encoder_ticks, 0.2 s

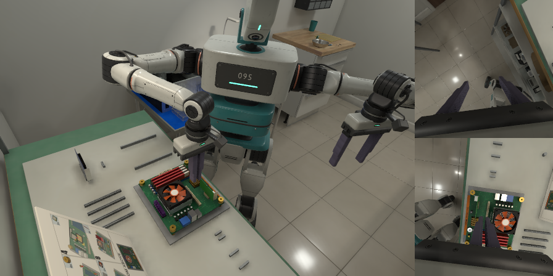R joints 102 28 -96 101 -80 87 23, 439 -87 123, 0 1 -100, 76 -65 0, 7. L joints 118 87 -92 128 108 -109 -109, 299 368 199, 0 0 -100, 45 -89 0, 90. Torso joints 362. Base. Camera 950 28 703, -77 -13 -63, -23 97 7
3205,2365,954,3196,1137,3038,2308,7,3389,3036,1001,3503,3272,807,803,90,362,0,0,2048

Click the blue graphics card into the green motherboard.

3226,2466,937,3243,1142,3043,2250,17,3390,3035,1002,3503,3273,806,804,90,361,0,0,2048
